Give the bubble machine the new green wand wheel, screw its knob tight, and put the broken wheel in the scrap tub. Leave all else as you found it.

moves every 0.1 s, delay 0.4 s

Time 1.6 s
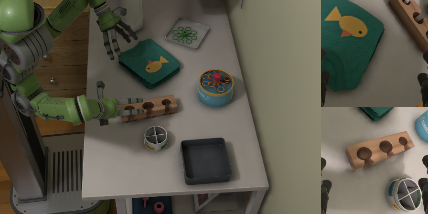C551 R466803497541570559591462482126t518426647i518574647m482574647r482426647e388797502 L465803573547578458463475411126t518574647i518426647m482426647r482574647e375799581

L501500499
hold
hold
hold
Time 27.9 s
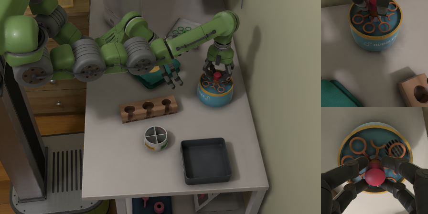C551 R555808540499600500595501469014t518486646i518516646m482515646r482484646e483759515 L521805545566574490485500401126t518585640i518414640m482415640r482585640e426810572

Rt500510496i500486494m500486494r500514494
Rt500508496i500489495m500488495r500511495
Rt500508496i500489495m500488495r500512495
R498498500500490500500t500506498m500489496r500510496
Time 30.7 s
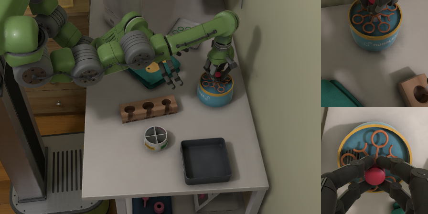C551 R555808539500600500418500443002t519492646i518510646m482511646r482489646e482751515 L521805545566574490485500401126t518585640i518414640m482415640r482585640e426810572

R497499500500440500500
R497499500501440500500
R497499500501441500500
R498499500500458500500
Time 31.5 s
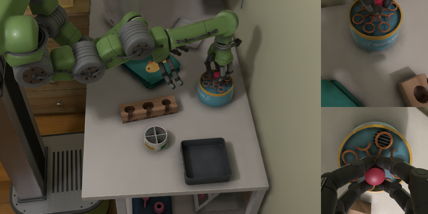C551 R555808540499600500570500429002t519492646i518510646m482512647r482489647e482740515 L521805545566574490485500401126t518585640i518414640m482415640r482585640e426810572

hold
R497499500500502500500e502505500 Lt500498502i500502502m500501501r500499501
R498499500500506500500t500498500i500501500m500500499r500500499e502510500 Lt500492505i500508505m500507504r500493504e502500500
R498499500500515500500t500494501i500505501m500503500r500496500e502517500 Lt500487507i500513507m500512507r500488507e501499500
R498499500500525500500t500490500i500508500m500506500r500493500e502523500 Lt500487505i500515505m500512505r500488506e500498500
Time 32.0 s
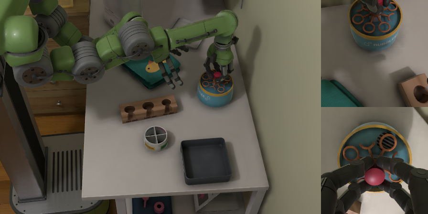C551 R555808540500600500573500432002t519492646i518510646m482512647r482489647e482741515 L521805545566574490485500401126t518585640i518414640m482415640r482585640e426810572

R497500500500541500500t500491500i500508500m500506500r500493500e502526501 Lt500491502i500514503m500511503r500489504e500498500
R497500500500554500500m500505500 Lt500495500i500511501m500510501r500490501
R498500499500560500500 Lt500498500i500511500m500512500r500488500
R498498499500561500500m500501500 Lt500498500i500511500m500512500r500488500
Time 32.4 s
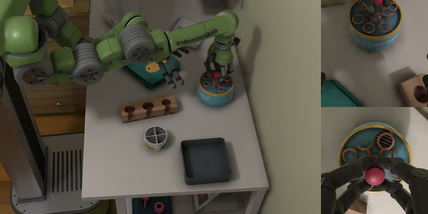C551 R555808540500600500558500419011t519487647i518514647m482514647r482486646e482748515 L521805545566574490485500401126t518574646i518425646m482425646r482576645e426810572

R498499499500562500500 Lt500495500i500511500m500512500r500488500
R498499499500561500500 Lt500490500i500511500m500512500r500488500
R498499500500561501500 Lt500489500i500511500m500512500r500488500
R498499500500561501500 Lt500490500i500511500m500512500r500488500
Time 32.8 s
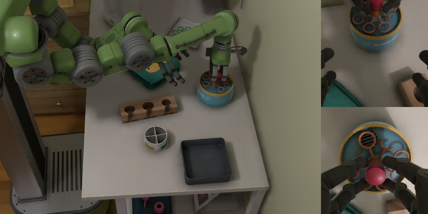C551 R555808540500600501480501402021t519481646i518519646m482519647r482481646e482754515 L521805545566574490485500401112t518568647i518441647m482439647r482562647e426810573

R498499499499562500500 Lt500491500i500512500m500512500r500488500
R498499499499561500500 Lt500491500i500512500m500512500r500488500
R497499500500561500500 Lt500491500i500512500m500512500r500488500
R498499500500561500500 Lt500490500i500505500m500505500r500495500
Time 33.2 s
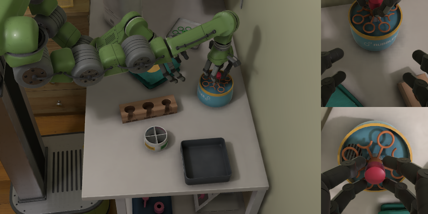C551 R555808540499600501412500453022t519481646i518519646m482519647r482481646e483756515 L521805545566574490485500401087t518556647i518453647m482453647r482548647e426810573

R498499500500562500500 Lt500490500i500505500m500505500r500495500
R498499500500562500500 Lt500490500m500503500r500496500
R497500499500562500500 Lt500496500i500502500m500501500r500499500
R497499499500561500500 Lt500497500i500508499m500508499r500492499
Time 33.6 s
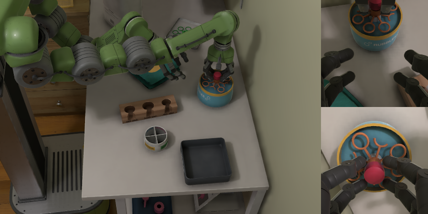C551 R555808540500600500407500538022t519481646i518519646m482519647r482481646e483758515 L521805545566574490485500401063t518545647i518466647m482466647r482535647e426810573

R498499499500561500500 Lt500498500i500501500m500501500r500499500
R498499500500561500500 Lt500495500r500499500
R498499500500561500500 Lt500498500i500498500m500498500r500501500
R498499500500562500500 Lt500495499i500506499m500506499r500494499
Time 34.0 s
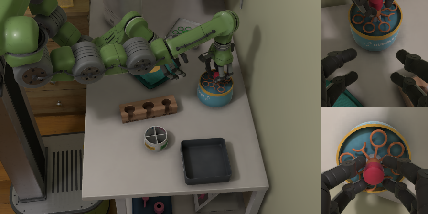C551 R555808540500600500461500592022t519481646i518519646m482519647r482481646e483759515 L521805545566574490485500401053t518537647i518468647m482468647r482532647e426810573

R498499499500562500500 Lt500498500i500499500m500499500r500501500
R498499499500557500500 Lt500498500
R498498499500537500500
R498499500500515500500
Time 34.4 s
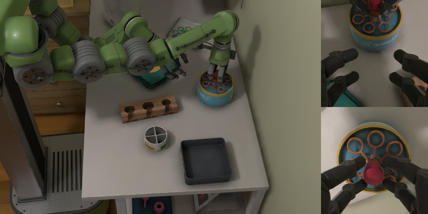C551 R555808540500600500555500583022t519481646i518519646m482519647r482481646e483759515 L521805545566574490485500401046t518533647i518471646m482470646r482529646e426810573

hold
hold
R497499499t500502500i500498500m500497500r500502500
Rt500504500i500496500m500495500r500504500
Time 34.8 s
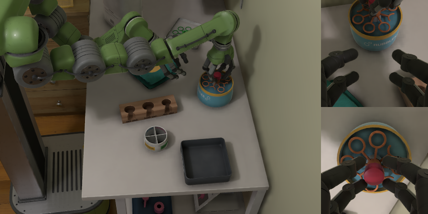C551 R555808540500600500591500542022t519481646i518519646m482519647r482481646e483759515 L521805545566574490485500401046t518531647i518469647m482469646r482531646e426810573

Rt500504500i500496500m500495500
Rt500504500i500496500m500495500r500504500
Rt500504500i500496500m500495500r500504500
Rt500504500i500496500r500504500
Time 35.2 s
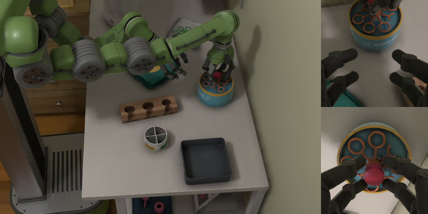C551 R555808540500600500591500542020t519482646i518518646m482518647r482482646e483759515 L521805545566574490485500401046t518531647i518469647m482469646r482531646e426810573

Rt500502499i500496499m500495498r500504499
Rt500508496i500487494m500486493r500513494
Rt500511494i500483491m500481490r500518491
Rt500509496i500487493m500484492r500515493
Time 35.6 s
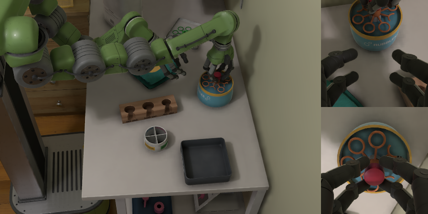C551 R555808540500600500591500542010t519488646i518513646m482513647r482486646e483759515 L521805545566574490485500401046t518531647i518469647m482469646r482531646e426810573

R497498500500498500500t499511495i500484492m500481490r500518491
R497497500500485500500r500518491
R497497500501470500500i500484492
R497497500501455499500t499512494i500481490m500478488r500521489
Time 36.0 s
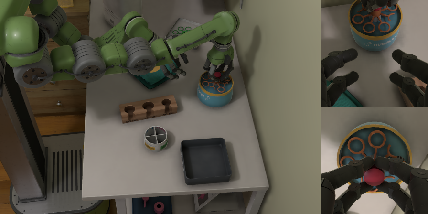C551 R556808539499600500591501542000t519493644i518507644m482508645r482491645e483759515 L521805545566574490485500401046t518531647i518469647m482469646r482531646e426810573

R498497500500445499500t499513493i500478489m500476487r500523488
R498497499500440499500t499515492i500477487m500475485r500524486
R498497499500439500500t499514493i500478488m500477487r500523488
R498497499500439500500t499513494i500480490m500479489r500521489
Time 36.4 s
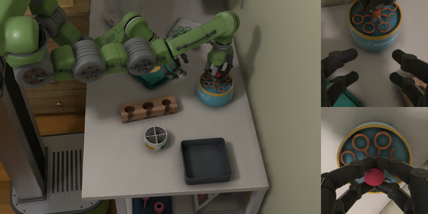C551 R555808540499600501568500573000t519494644i518507644m482507644r482492644e483759515 L521805545566574490485500401046t518531647i518469647m482469646r482531646e426810573

R498497499500439499500t499511495i500482491m500481490r500519490
R498498499500439499500t499510495i500483492m500483491r500517491
R498498499500438500500t499508496i500486493m500486493r500515493
R498498499500438500500t499506497i500489495m500489495r500512495e501497500 Le501499500
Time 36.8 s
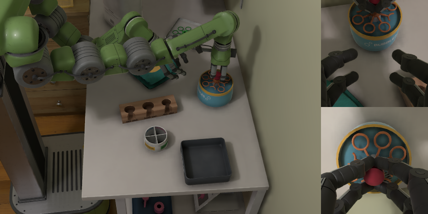C551 R555808540499600500489500599000t519494644i518506644m482505644r482493644e483758515 L521805545566574490485500401046t518531647i518469647m482469646r482531646e426810573

R498498499500439499500t499504498i500491496m500492496r500509496
R498498499500439499500t499503499i500493497m500493497r500508497
R498498500500438500500i500494498m500494498r500506498
R498498500500438500500t499502499i500495498m500494497
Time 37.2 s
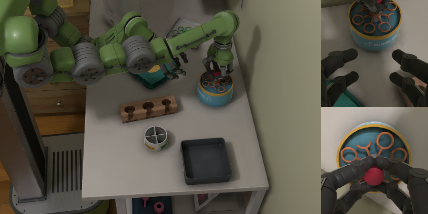C551 R555808540499600500416499554000t519494644i518507645m482506645r482492645e483757515 L521805545566574490485500401046t518531647i518469647m482469646r482531646e426810573

R498498500500439500500t499502499i500496498m500495498r500505498
R498499500500439499500t499501500i500497499m500497499r500503499
R498499500501439499500t499500500i500498499m500498499r500502499e500496499
R498499500501438500500i500498500m500499500
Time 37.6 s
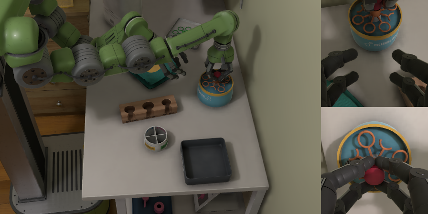C551 R555808540499600500402499481000t519493645i518508645m482507646r482492645e483757515 L521805545566574490485500401046t518531647i518469647m482469646r482531646e426810573

R498499500500438500500t499499500i500499500r500501500e501491500
R498499500500439500500t499499501m500499500r500501500
R498499500500439500500i500499500m500500499
R498499500500439500500i500500501r500501500
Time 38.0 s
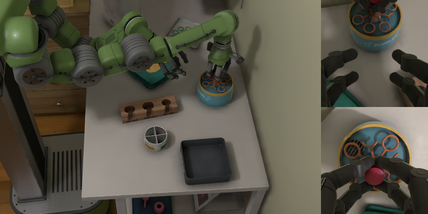C551 R555808539500600500462500407000t519492645i518509645m482508646r482491646e482754515 L521805545566574490485500401046t518531647i518469647m482469646r482531646e426809573

R498499500500443499500t499499500e500495500
R498496500500463500500
R498494500500485500500r500499500
hold
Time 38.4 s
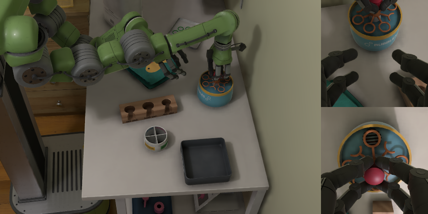C551 R555807540499600500547500412001t519492646i518509646m482509646r482491646e482749515 L521805545566574490485500401046t518531647i518469647m482469646r482531646e426809573

R497498499m500500501
hold
hold
R498493499i500501500
